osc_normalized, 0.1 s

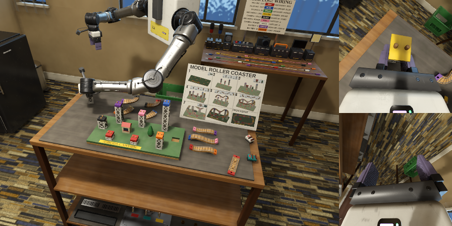R 385 -339 207, 0 0 -100, 0 -100 0, 94. L 571 35 99, -21 -79 -58, -97 26 0, 29. Base. Camera 858 1213 782, -48 -65 -58, -83 56 6

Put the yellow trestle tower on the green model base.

[0.000, 0.000, 0.000, 0.000, 0.000, 0.000, -1.00, 0.000, 0.000, 0.000, 0.000, 0.000, 0.000, 0.06, 0.000, 0.000, 0.000]
